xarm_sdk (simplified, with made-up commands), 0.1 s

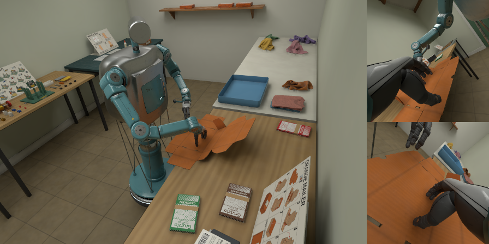R 447 -21 777, 0 1 -100, 0 100 1, 68, tips 17 4 124, 21 87 126, 5 86 125. L 285 104 816, 26 -52 -82, -50 65 -57, 66, tips 16 -7 124, 21 -87 125, 4 -88 126. Base. Camera 978 -1041 1686, -44 71 -55, 87 48 -9
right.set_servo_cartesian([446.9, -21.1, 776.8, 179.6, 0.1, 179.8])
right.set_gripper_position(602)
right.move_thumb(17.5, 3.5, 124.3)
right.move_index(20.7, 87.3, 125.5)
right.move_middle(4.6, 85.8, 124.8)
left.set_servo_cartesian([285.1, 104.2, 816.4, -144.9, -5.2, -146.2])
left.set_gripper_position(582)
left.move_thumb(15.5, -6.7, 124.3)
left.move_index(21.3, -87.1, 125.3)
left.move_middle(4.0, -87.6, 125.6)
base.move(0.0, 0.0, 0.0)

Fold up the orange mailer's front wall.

right.set_servo_cartesian([444.2, -25.9, 758.2, 180.1, -0.2, 179.9])
right.set_gripper_position(472)
right.move_thumb(15.5, 13.5, 124.3)
right.move_index(20.7, 84.3, 125.5)
right.move_middle(3.6, 84.8, 124.8)
left.set_servo_cartesian([273.1, 84.1, 792.9, -141.9, -0.4, -149.8])
left.set_gripper_position(584)
left.move_thumb(15.5, -6.5, 124.3)
left.move_index(21.4, -87.0, 125.3)
left.move_middle(3.9, -87.3, 125.7)
base.move(-0.2, 0.0, 0.0)
